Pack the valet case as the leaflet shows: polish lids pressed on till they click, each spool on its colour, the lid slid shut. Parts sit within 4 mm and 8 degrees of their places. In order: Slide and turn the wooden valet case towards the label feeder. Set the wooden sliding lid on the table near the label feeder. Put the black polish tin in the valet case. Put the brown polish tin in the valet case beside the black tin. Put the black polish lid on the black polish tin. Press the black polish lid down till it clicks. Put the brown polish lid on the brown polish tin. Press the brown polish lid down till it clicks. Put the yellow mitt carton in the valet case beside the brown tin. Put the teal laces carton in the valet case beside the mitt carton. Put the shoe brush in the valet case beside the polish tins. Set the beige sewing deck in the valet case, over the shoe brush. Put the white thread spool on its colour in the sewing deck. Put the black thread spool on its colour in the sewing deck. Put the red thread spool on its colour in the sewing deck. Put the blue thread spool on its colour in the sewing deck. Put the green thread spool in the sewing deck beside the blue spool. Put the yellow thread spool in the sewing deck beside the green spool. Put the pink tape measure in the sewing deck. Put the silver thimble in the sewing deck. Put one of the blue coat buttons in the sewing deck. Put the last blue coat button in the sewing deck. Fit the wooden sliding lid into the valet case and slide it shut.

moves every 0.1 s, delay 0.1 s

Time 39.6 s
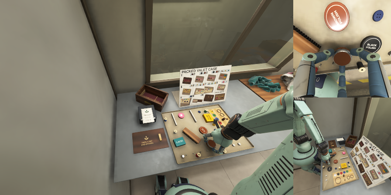C549 R598655294500600500585500448048t500469646i528516646m472516646e572516264

R489456509499498500500
R479464519498496501500
R471477528498495502500
R465488535498494502500
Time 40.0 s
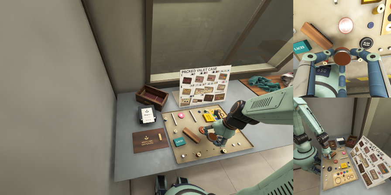C549 R591638300500600499587500451048t500469646i527516646m472516646e563510253

R462495536498493502500
R462498536497493502500
R461498536498493502500
R462498536498493503500
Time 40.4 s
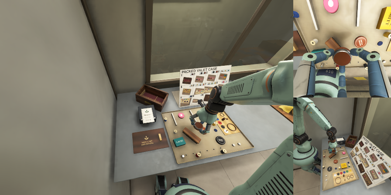C549 R575635315499600495592499460048t500469646i527516646m472516646e559511258

R462498536498493503500
R461498537499493503500
R461498536499493503500
R461499536498493502500
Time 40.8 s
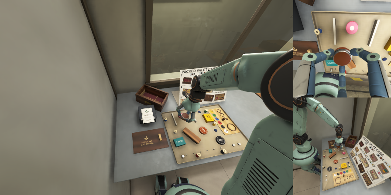C549 R558634331496600492595501470048t500469646i527516646m472516646e556516268

R463499536498494502500
R462498537499494503500
R462498536499493503500
R462498535499493503500
